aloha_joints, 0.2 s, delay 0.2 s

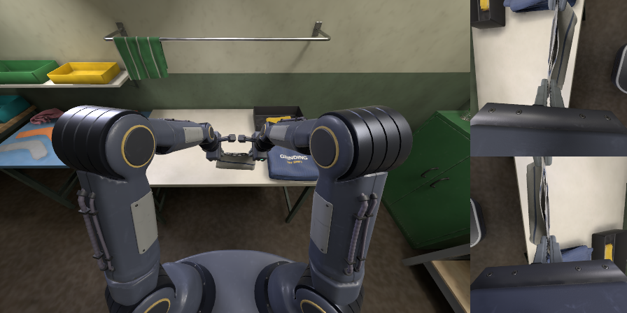R joints -41 38 -36 100 22 27 -101, 549 -75 1052, 41 23 -88, 91 1 42, 4. L joints -39 37 -30 100 12 25 -89, 549 63 1053, 42 -22 -88, -90 -1 -43, 5. Torso joints 592. Base. Head 0 49. Camera 47 0 1603, 66 0 -75, 0 -100 0
[-0.677, 0.643, -0.525, 1.737, 0.210, 0.443, -1.559, 0.04, -0.712, 0.656, -0.624, 1.744, 0.390, 0.468, -1.759, 0.04, 0.592, 0.000, 0.000, 0.000, -0.001, 0.851]

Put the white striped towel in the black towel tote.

[-0.674, 0.647, -0.524, 1.732, 0.211, 0.447, -1.560, 0.05, -0.708, 0.659, -0.622, 1.739, 0.391, 0.472, -1.761, 0.04, 0.592, 0.070, -0.014, -0.026, 0.001, 0.851]
